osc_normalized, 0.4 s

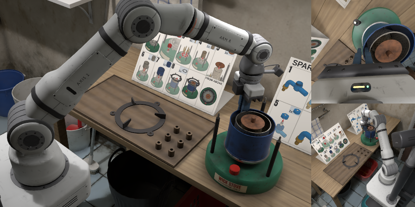R 598 -349 186, 0 -1 -100, -58 -82 1, 10. Base. Camera -295 -703 884, 63 50 -60, 64 -76 4

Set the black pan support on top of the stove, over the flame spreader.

[-0.004, 0.003, 0.039, 0.000, 0.000, 0.000, 0.85, 0.000, 0.000, 0.000]
